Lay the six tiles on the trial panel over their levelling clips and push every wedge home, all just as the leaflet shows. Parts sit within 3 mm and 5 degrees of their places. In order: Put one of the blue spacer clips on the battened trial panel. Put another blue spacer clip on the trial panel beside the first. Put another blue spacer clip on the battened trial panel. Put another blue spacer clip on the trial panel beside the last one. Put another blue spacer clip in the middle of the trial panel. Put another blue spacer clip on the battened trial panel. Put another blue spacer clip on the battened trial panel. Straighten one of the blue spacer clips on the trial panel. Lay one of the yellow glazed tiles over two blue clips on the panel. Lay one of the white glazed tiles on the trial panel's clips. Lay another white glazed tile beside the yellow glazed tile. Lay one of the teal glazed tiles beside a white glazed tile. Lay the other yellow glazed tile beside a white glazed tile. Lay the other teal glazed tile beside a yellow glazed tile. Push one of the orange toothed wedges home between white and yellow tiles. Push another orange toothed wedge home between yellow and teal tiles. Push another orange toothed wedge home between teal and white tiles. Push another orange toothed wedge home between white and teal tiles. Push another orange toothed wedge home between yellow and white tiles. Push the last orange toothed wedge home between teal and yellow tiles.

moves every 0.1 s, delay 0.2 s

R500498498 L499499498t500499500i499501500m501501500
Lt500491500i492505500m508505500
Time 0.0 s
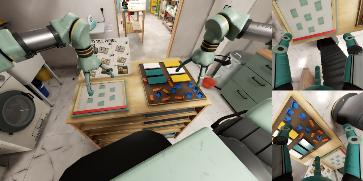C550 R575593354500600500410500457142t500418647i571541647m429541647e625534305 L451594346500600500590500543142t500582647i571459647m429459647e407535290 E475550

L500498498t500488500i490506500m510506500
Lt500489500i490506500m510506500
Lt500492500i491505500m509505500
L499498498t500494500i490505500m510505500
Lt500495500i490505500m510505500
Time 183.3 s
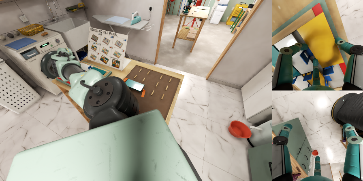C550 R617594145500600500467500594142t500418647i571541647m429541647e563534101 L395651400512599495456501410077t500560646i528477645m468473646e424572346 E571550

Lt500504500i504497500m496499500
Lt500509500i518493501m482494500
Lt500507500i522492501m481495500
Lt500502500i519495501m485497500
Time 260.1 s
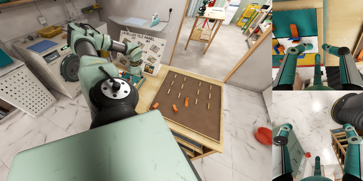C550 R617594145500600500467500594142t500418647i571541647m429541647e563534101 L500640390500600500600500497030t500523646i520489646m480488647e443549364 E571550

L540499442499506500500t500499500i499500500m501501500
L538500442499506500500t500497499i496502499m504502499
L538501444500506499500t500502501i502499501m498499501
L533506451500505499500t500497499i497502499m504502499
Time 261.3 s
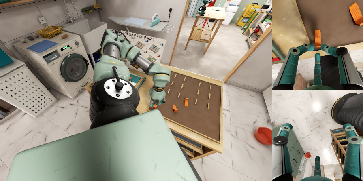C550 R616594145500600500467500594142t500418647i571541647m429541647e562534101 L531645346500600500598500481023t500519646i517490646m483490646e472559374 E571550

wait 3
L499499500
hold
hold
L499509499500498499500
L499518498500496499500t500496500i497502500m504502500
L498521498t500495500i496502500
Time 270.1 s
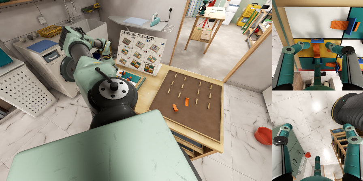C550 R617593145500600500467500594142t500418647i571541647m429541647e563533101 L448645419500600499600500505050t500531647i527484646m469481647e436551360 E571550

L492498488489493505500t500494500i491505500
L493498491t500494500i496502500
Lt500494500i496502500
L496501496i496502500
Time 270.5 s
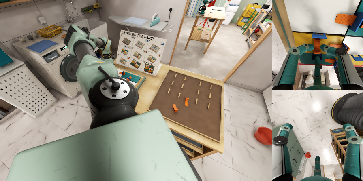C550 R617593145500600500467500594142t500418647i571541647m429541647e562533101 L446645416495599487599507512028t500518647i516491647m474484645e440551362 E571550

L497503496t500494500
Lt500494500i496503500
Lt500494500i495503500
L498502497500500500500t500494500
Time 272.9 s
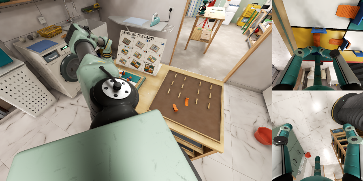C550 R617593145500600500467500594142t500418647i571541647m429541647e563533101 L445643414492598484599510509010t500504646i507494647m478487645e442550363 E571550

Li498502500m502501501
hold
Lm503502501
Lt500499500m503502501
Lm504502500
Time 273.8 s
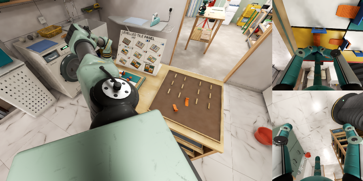C550 R617593145500600500467500594142t500418647i571541647m429541647e563533101 L445643414492598484599510509008t500507647i507495647m483490647e442550363 E571550

L501497499505508499500i499501500m505503500
L501497501503504499500i499501499m505503500
L501499502m505503500
L502500504501501500500t500499500i499501499m505503500
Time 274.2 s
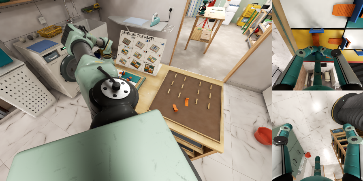C550 R617593145500600500467500594142t500418647i571541647m429541647e563533101 L446643414491599489600509502004t500508647i507496648m488493647e438550361 E571550

L503501506503500498500m505503499
L503503508505500497500t500495498i493504497m506503497
L503505508507500496500t500493497i491505496m507504496
L503504507507500497500t500495498i493504497m505503497
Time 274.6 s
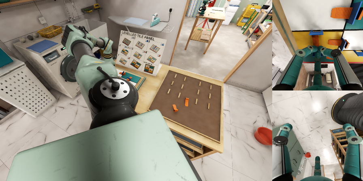C550 R617594146500600500467500594142t500418647i571541647m429541647e563533101 L447644416491599491600509500001t500508647i507496648m493496648e439550361 E571550

L503503505506500497500t500495498
L502501504
L501500502502500499500t500499498i498501497m501501498
Lt500500499i500500498m500500499
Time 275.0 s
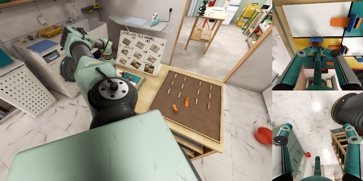C550 R617594145500600500467500594142t500418647i571541647m429541647e563533101 L448646419495600499600505501000t500507647i506496648m493496647e437551360 E571550

L500497500500498498500t500510499i509495499m492495499
L499495499500497496500t500518500i516491500m484491500
L498495499500497496500t500520500i521488500m479488500
Lt500518500
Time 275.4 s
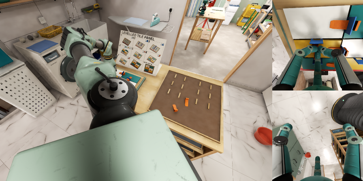C550 R617594145500600500467500594142t500418647i571541647m429541647e563533101 L449646419497600500600503502003t500509646i508495646m492495646e437552360 E571550

L499498499
hold
hold
hold
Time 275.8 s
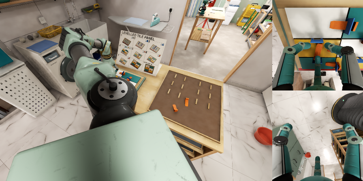C550 R617594145500600500467500594142t500418647i571541647m429541647e563533101 L449645419500600500600500504045t500530647i526485646m473485646e436552359 E571550

hold
L499496499
L499493498
L497490496500500501500
L495490493500500502500
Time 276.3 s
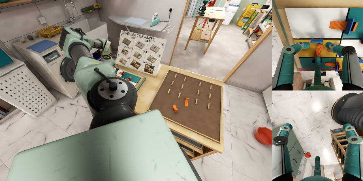C550 R617594145500600500467500594142t500418647i571541647m429541647e563533101 L449645419500600500600500504051t500534646i529483646m471483646e436552359 E571550

L491491487500500503500
L487494480500500505500
L483500476500500506500
L484507476500500506500
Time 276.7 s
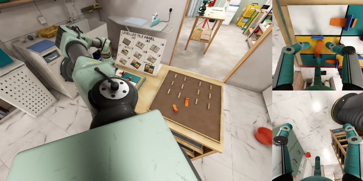C550 R617594145500600500467500594142t500418647i571541647m429541647e563533101 L447642417498600500600502504051t500534646i529483646m471483646e434549358 E571550

L487510481
L491510487500500503500
L495510493
L498510497e501508502
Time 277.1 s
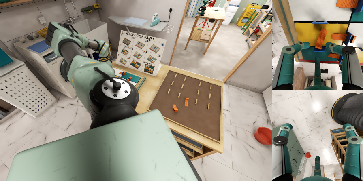C550 R617594146500600500467500594142t500418647i571541647m429541647e563533101 L442643410491600500600509504051t500534646i529483646m471483646e429546354 E571550

L499508499
L499505500
L498502500
L498500501
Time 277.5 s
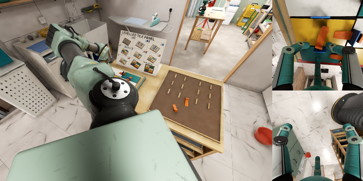C550 R617594145500600500467500594142t500418647i571541647m429541647e563533101 L441648408490599500599510504051t500534646i529483646m471483646e429547354 E571550

L496499502
L494499504
L493499506
L491499508
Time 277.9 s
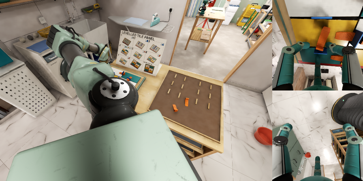C550 R617594145500600500467500594142t500418647i571541647m429541647e563533101 L440648409489599500599510504051t500534646i529483646m471483646e429548354 E571550

L491499508
L490499508
L492499507
L493499506
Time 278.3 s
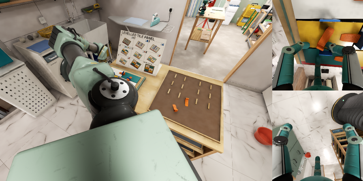C550 R617594145500600500467500594142t500418647i571541647m429541647e563533101 L437648411490599500599510504051t500534646i529483646m471483646e430549355 E571550

L495499504
L496498502
L499497499
L501495497
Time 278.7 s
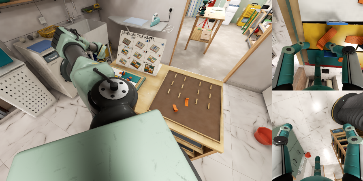C550 R617594145500600500467500594142t500418647i571541647m429541647e563533101 L435648414490599500599510504051t500534646i529483646m471483646e432551356 E571550

L501490497
L500486498
L499485499500501500500
L500486499499503500500t500496500i497502500m503502500
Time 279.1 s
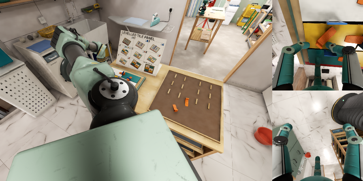C550 R617593145500600500467500594142t500418647i571541647m429541647e563533101 L435647413490599500599510504051t500534646i529483646m471483646e431549356 E571550

L501485500499509499500t500489500i490506500m510506500
L502483502498516498500t500489500
L502486504498526497500i493504500e497499498
L503492505497534496500t500496499i494503498m506503498
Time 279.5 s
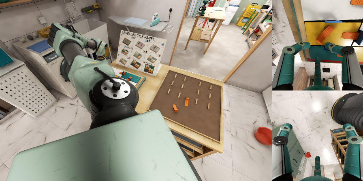C550 R617594145500600500467500594142t500418647i571541647m429541647e563533101 L435642414490599500599510500044t500530646i526485647m473485647e430546355 E571550

L504497506498541495500t500498500i497501500m503501500
L505499507498544495500t500497499i495503498m505502498
L505499506499541495500t500491497i489506495m511506495
L504498505499535496500t500499500i499501500m501501500
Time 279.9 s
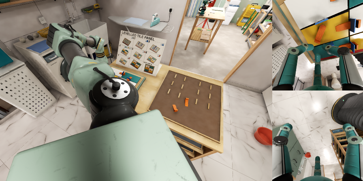C550 R617594145500600500467500594142t500418647i571541647m429541647e563533101 L437639416494600500592505462026t500521646i518490646m482490646e430547355 E571550

L502498503500526497500t500495498i494504497m506504497
L501498502500517498500t500502501i503499502m497498502
L500499500500509499500t500502502i505498503m496498503
Lt500504502
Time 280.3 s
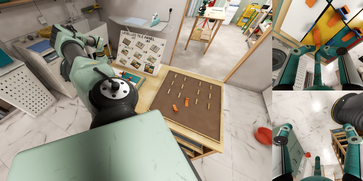C550 R617594145500600500467500594142t500418647i571541647m429541647e563533101 L439639418499600500566500425015t500517645i512493644m487493644e431548356 E571550

hold
hold
Li500499500
hold
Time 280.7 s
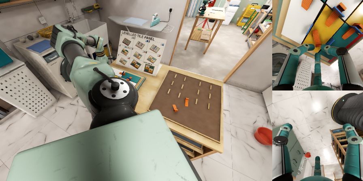C550 R617594145500600500467500594142t500418647i571541647m429541647e563533101 L439639418500600500559500420022t500520646i517491647m484491647e431548356 E571550

hold
L499501499500488500500e498505498
L499503498500477500500
L500510498500479500500
L500515498t500496500i496502500m504502500
L500516499i496503500m505503500
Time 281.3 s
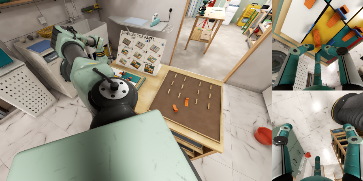C550 R617594145500600500467500594142t500418647i571541647m429541647e563533101 L439640418500600500569500428023t500520646i516490647m484491647e431549356 E571550

L499513500t500496500i495503500
L499508499t500496501i495503500m505503500
L499503499501500500500t500496501i495503500m505503500
Lt500495500i495503500m505503500
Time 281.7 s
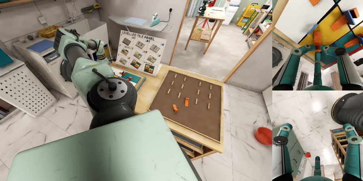C550 R617594145500600500467500594142t500418647i571541647m429541647e563533101 L439645418500600499576500434014t500516646i513492647m487493647e432552357 E571550

Lt500496498i495503497m506503497
Lt500491494i487506491m513508491
Lt500487492i482509487m519511486
Lt500491494i487504492m516510489
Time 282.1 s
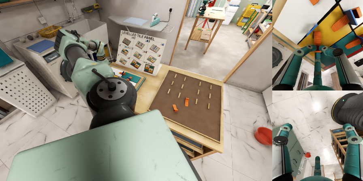C550 R617594145500600500467500594142t500418647i571541647m429541647e563533101 L439646418500600500576500434009t500513648i511495648m489494648e432553357 E571550

L500499500t500493496i489500495
Lm515511490
Li489498496
hold
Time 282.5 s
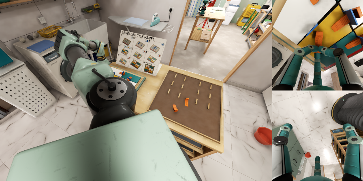C550 R617594145500600500467500594142t500418647i571541647m429541647e563533101 L439646418500600500576500434003t500510645i508499644m491494647e432553357 E571550

hold
L501494499499496500500i488497495m515512489
L502489498498491501500
L504480497497483502500
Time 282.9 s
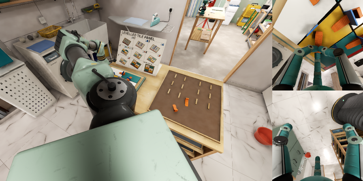C550 R617594145500600500467500594142t500418647i571541647m429541647e563533101 L439646418500600500576500434003t500510645i508499644m491494647e432553357 E571550

L506475495495475504500
L509476494494466506500t500494497i488496496m516513488
L511482493493460507500
L511490493494461508500t500492496i486496495m518514486e513498509
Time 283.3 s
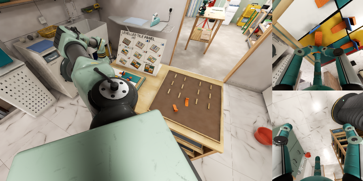C550 R617594145500600500467500594142t500418647i571541647m429541647e563533101 L440642417499600498584500446003t500510645i507499644m490494647e433549357 E571550

L509495494495466507500t500490495i484497493m520515484
L507498496497476506500t500489494i483498491m521516483
L503499497498484504500t500492496i486496494m518514487
L501499498499492502500i490504494m515508491
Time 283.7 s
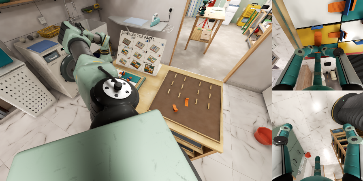C550 R617594145500600500467500594142t500418647i571541647m429541647e563533101 L444637415493599486600506495003t500510645i507498644m490495647e438547360 E571550

Lt500493496
hold
Li489503494
hold
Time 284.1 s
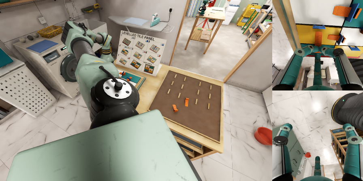C550 R617594145500600500467500594142t500418647i571541647m429541647e563534101 L445637414491598483599510509003t500510645i507499644m490494647e440548362 E571550

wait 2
L499505499500498500500
L499511499499497501500i489502494m514510491
L499515499
L499514499
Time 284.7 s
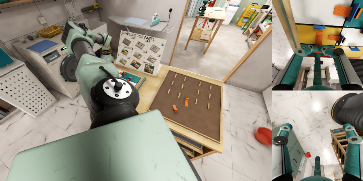C550 R617594145500600500467500594142t500418647i571541647m429541647e563534101 L445638414492598483599510510003t500510645i507499644m490494647e440548362 E571550

L499511499
L500508500
L500505500
Li488501494m514510491
